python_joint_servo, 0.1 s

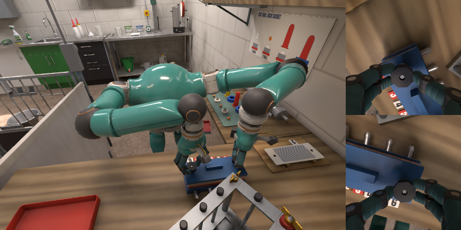R joints 128 36 -67 86 -79 101 -29, 487 38 100, 0 2 -100, 33 -94 -2, 25, tips 0 -21 145, 12 21 146, -12 22 146. L joints 136 75 -89 106 -67 91 29, 490 196 100, -1 -1 -100, 87 -49 -1, 25, tips 0 21 145, 12 -20 146, -12 -22 146. Torso joints 354. Base. Camera 797 -46 552, -80 8 -60, 13 99 -5
right.servo_j([2.226, 0.629, -1.162, 1.505, -1.378, 1.755, -0.503])
right.gripper.move(0.025)
right.move_thumb(0.000, -0.021, 0.145)
right.move_index(0.012, 0.021, 0.146)
right.move_middle(-0.012, 0.022, 0.146)
left.servo_j([2.377, 1.313, -1.547, 1.845, -1.172, 1.581, 0.513])
left.gripper.move(0.025)
left.move_thumb(0.000, 0.021, 0.145)
left.move_index(0.012, -0.020, 0.146)
left.move_middle(-0.012, -0.022, 0.146)
torso.move(0.354)
base.move(0.000, 0.000, 0.000)

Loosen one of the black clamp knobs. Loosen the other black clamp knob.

right.servo_j([2.202, 0.624, -1.125, 1.512, -1.392, 1.778, -1.019])
right.gripper.move(0.010)
right.move_thumb(0.000, -0.001, 0.137)
right.move_index(0.012, 0.005, 0.141)
right.move_middle(-0.012, 0.005, 0.141)
left.servo_j([2.430, 1.316, -1.615, 1.844, -1.148, 1.556, 1.021])
left.gripper.move(0.010)
left.move_thumb(0.000, 0.001, 0.137)
left.move_index(0.012, -0.005, 0.141)
left.move_middle(-0.012, -0.005, 0.140)
